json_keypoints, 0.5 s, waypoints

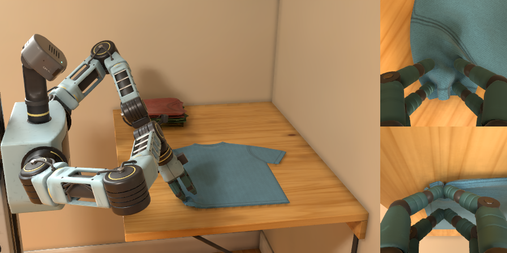R 464 -122 33, 50 -1 -87, 1 100 0, 0, tips 18 -7 129, 19 7 129, -19 6 129, -19 -5 129. L 418 148 23, 39 23 -89, 51 -86 0, 24, tips 19 21 130, 19 -19 130, -19 -20 130, -19 20 130. Base. Camera 223 -1475 835, 16 90 -39, 98 -17 1
{"right": {"points": [404.1, -121.0, 136.9, 464.0, -131.7, 33.0, 464.1, -111.7, 32.9], "thumb": [18.2, -7.1, 129.3], "index": [18.6, 7.3, 129.2], "middle": [-18.6, 5.5, 129.3], "ring": [-18.6, -4.9, 129.3]}, "left": {"points": [371.0, 120.1, 130.1, 429.0, 128.8, 23.1, 406.7, 166.4, 23.0], "thumb": [18.6, 20.7, 130.3], "index": [18.6, -19.2, 130.0], "middle": [-18.6, -20.3, 130.0], "ring": [-18.6, 20.1, 130.0]}, "base": [0.0, 0.0, 0.000]}

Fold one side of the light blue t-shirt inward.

{"right": {"points": [404.9, -120.1, 136.0, 464.7, -130.8, 32.0, 464.9, -110.8, 32.0], "thumb": [18.2, 3.9, 124.2], "index": [18.6, -9.9, 120.1], "middle": [-18.6, -11.8, 119.2], "ring": [-18.6, 12.4, 119.2]}, "left": {"points": [374.7, 118.9, 127.8, 429.5, 133.3, 20.9, 414.0, 159.6, 20.9], "thumb": [18.6, 15.9, 130.5], "index": [18.6, -11.8, 129.7], "middle": [-18.6, -13.7, 129.9], "ring": [-18.6, 13.3, 129.9]}, "base": [0.0, -0.1, 0.000]}
